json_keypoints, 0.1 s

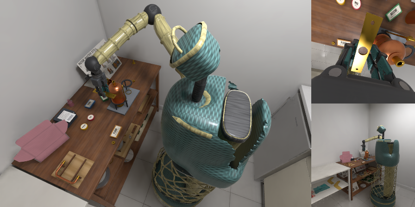R 650 -83 290, 0 0 -100, -3 -100 0, 36. Base. Camera 52 490 1091, 23 -58 -78, -94 -35 -1
{"arm": {"points": [650.0, -83.4, 409.8, 650.5, -55.2, 289.9, 649.0, -110.8, 289.7]}, "base": [0.0, 0.0, 0.000]}

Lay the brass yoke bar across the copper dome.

{"arm": {"points": [646.9, -129.7, 440.5, 646.6, -120.0, 320.5, 646.0, -140.0, 320.5]}, "base": [0.1, 0.0, 0.000]}
